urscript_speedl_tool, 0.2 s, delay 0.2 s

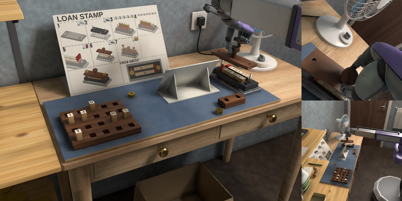R 320 415 1110, 0 100 0, 83 1 56, 12, tips 16 24 122, 15 68 123, 7 33 70, -8 29 64, -17 31 57. Base. Camera 566, 1 50 87, 100 -1 0

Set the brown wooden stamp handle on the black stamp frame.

speedl(in_tool([-0.004, 0.002, 0.003, 0.00, -0.01, 0.02]), a=5)
rq_move(255)
set_thumb([0.000, 0.000, 0.000])
set_index([0.000, 0.000, 0.000])
set_middle([0.000, 0.000, 0.000])
set_ring([0.000, 0.000, 0.000])
set_little([0.000, 0.000, 0.000])
set_base([0.000, 0.000, 0.00])
